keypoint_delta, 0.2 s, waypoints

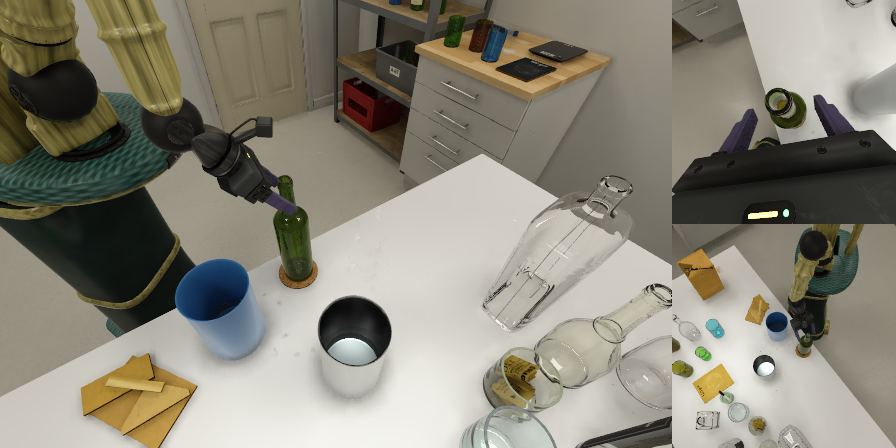R -107 404 448, 52 81 26, 46 -1 -89, 80. Camera 1439, 0 74 67, 100 0 0

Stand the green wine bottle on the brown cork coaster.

R487462495500500499500500499
